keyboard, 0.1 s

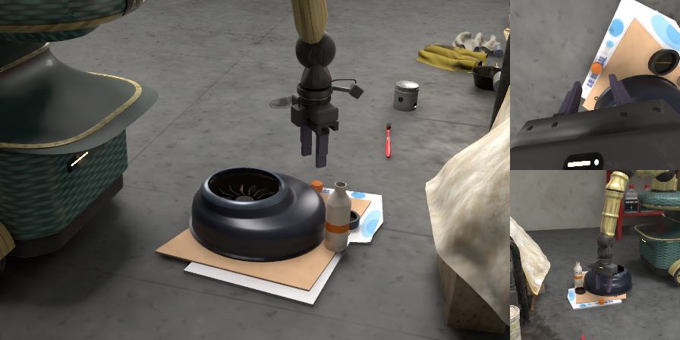R 134 607 1302, 5 100 2, 42 0 -91, 50. Camera 692, 1 44 90, 100 -2 0

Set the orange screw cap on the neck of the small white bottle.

> f5 s1 q1 j1
